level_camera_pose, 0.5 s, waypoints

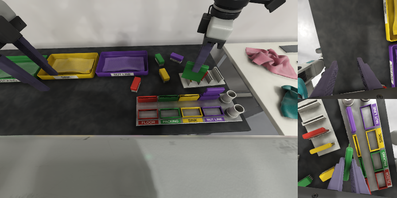R 181 279 304, 0 100 0, -36 0 -93, 15. L -311 243 210, 0 100 0, -1 0 100, 50. Base. Head 0 60. Camera 465, 0 87 50, 100 0 0
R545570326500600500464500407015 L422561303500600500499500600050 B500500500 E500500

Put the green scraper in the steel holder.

R525573315499600499501499400000
